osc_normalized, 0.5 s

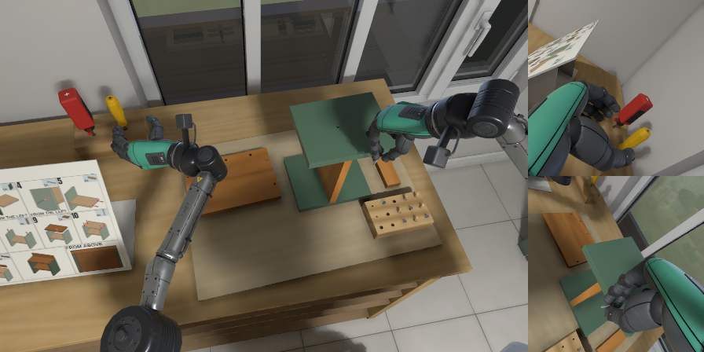R 511 -136 303, -1 0 -100, 83 56 -1, 1, tips 14 37 124, 24 52 126, 6 54 125, -10 40 64, -21 39 58. L 742 335 239, 94 24 -25, 24 -97 0, 54, tips 15 -12 125, 21 -81 126, 4 -81 126, -12 -82 121, -28 -84 109. Base. Camera 191 179 880, 49 -12 -87, -24 -97 1

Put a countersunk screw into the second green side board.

[0.528, 0.172, 0.158, 0.000, 0.000, 0.000, 1.00, 0.007, -0.001, -0.005, 0.000, 0.000, 0.000, 0.000, 0.000, 0.000, 0.000, 0.000, 0.000, 0.000, 0.000, 0.000, 0.000, 0.000, 0.000, 0.000, 0.000, 0.000, -0.13, 0.000, 0.000, 0.000, 0.000, 0.000, 0.000, 0.000, 0.000, 0.000, 0.000, 0.000, 0.000, 0.000, 0.000, 0.000, 0.000, 0.000, 0.000]
